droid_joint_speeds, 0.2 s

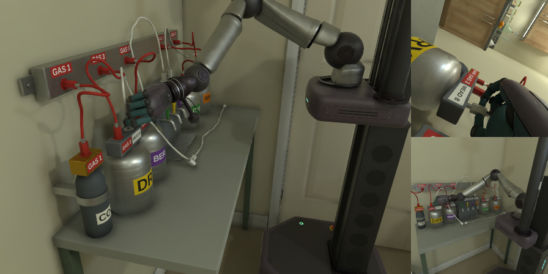R joints 1 66 53 89 -28 -24 -108, 623 444 234, 91 33 -26, -34 94 0, 2, tips 18 36 105, 19 60 107, 6 46 63, -10 44 56, -22 42 51. Torso joints 699. Base. Camera 251 1084 508, 22 -88 -41, -97 -24 0

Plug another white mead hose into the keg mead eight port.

[0.00, 0.02, 0.00, -0.01, -0.02, -0.01, 0.00, 1.00, 0.005, 0.022, -0.020, 0.007, -0.020, -0.020, 0.000, 0.000, 0.000, 0.000, 0.000, 0.000, 0.000, 0.000, 0.000, 0.000, 0.000, 0.000, 0.00]
